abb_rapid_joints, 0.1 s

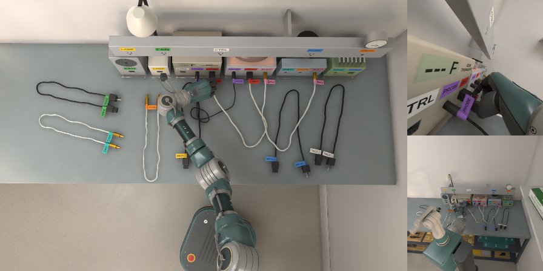R joints 28 34 15 46 -55 -95 115, 357 -716 891, -27 -61 -74, -68 -43 60, 4, tips 16 33 123, 16 62 124, 7 44 71, -10 41 62, -21 40 56. Torso joints 760. Base. Camera 241 -341 2125, 5 -13 -99, -93 -38 0
MoveAbsJ [27.7,33.9,15.2,45.9,-55.0,-95.1,115.0], vmax, fine, tool0;
g_MoveTo 4.3;
Set_thumb [16.2,33.5,123.3];
Set_index [16.2,61.8,124.0];
Set_middle [6.7,43.8,70.6];
Set_ring [-10.0,40.9,62.3];
Set_little [-21.2,39.7,56.2];
Set_torso [759.8];
Set_base [0.0,0.0,0.0];

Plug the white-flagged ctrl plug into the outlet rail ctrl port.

MoveAbsJ [27.1,33.8,15.6,47.1,-54.7,-95.4,114.5], vmax, fine, tool0;
g_MoveTo 6.3;
Set_thumb [16.2,31.5,123.3];
Set_index [16.2,64.8,124.0];
Set_middle [6.6,43.8,69.7];
Set_ring [-10.1,41.0,62.5];
Set_little [-21.4,39.9,55.8];
Set_base [0.1,0.0,0.0];
